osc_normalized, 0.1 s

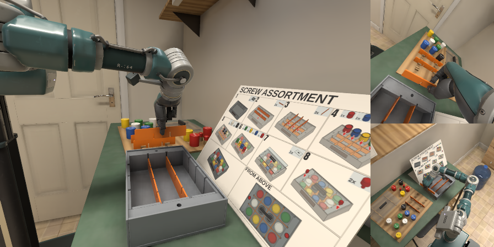R 453 -349 997, 2 6 -100, 11 99 6, 0, tips 15 40 124, 16 53 125, 7 43 69, -10 40 62, -21 39 55. Base. Camera 284 -881 1162, 42 88 -25, 91 -42 3

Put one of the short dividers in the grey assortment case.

[-0.034, -0.147, 0.001, 0.000, -0.010, -0.012, 1.00, 0.000, 0.000, 0.000, 0.000, 0.000, 0.000, 0.000, 0.000, 0.000, 0.000, 0.000, 0.000, -0.002, 0.000, -0.007, 0.000, 0.000, 0.000]
